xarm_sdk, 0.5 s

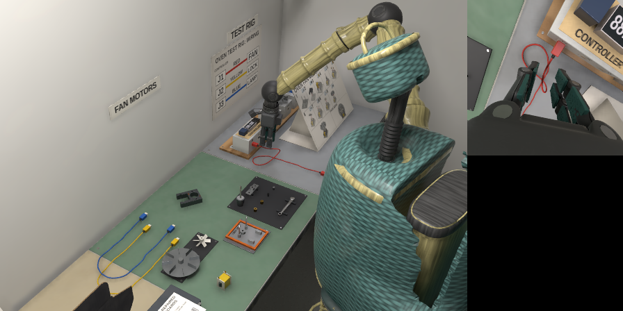R 710 -305 96, 5 0 -100, 46 -89 3, 34. Base. Camera -414 1018 1276, 57 -57 -59, -70 -71 1
arm.set_servo_cartesian([710.3, -304.6, 95.7, 178.5, -2.7, 27.3])
arm.set_gripper_position(258)
base.move(0.0, 0.0, 0.0)

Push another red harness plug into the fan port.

arm.set_servo_cartesian([660.9, -320.3, 103.8, 169.7, -4.2, 63.0])
